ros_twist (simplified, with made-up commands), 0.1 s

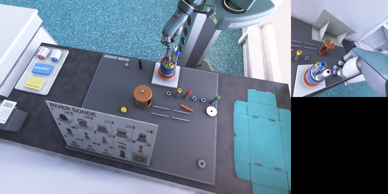R 213 -404 242, 0 -1 -100, 32 -95 1, 0, tips 15 40 124, 24 50 126, 6 49 123. Base. Camera 621 -610 732, -35 7 -93, 25 97 -2

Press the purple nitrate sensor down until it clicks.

twist: {linear: {x: 0.000, y: -0.001, z: 0.013}, angular: {x: 0.00, y: 0.00, z: 0.00}}
gripper: {position: 0.001}
thumb: {thumb_x: 0.000, thumb_y: 0.011, thumb_z: 0.000}
index: {index_x: 0.000, index_y: 0.000, index_z: 0.000}
middle: {middle_x: 0.000, middle_y: 0.000, middle_z: 0.000}
cmd_vel: {linear: {x: 0.000, y: 0.000}, angular: {z: 0.00}}
